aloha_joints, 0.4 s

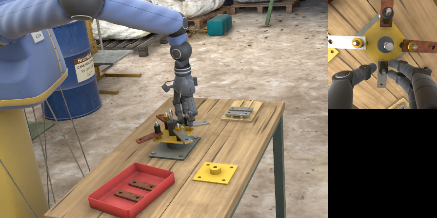R joints 108 36 -122 107 -64 9 40, 731 -194 108, -3 4 -100, -49 87 5, 28, tips 0 -26 176, 15 24 178, -15 25 178. Torso joints 730. Base. Camera 975 -1810 816, -18 91 -37, 98 15 -12
[1.877, 0.627, -2.129, 1.875, -1.118, 0.162, 0.696, 0.18, 0.000, -0.026, 0.176, 0.015, 0.024, 0.178, -0.015, 0.025, 0.178, 0.730, 0.000, 0.000, 0.000]

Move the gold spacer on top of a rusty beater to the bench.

[1.952, 0.625, -2.127, 1.929, -1.147, 0.207, 0.450, 0.19, 0.000, -0.026, 0.177, 0.015, 0.025, 0.178, -0.015, 0.024, 0.178, 0.730, 0.000, 0.000, 0.000]
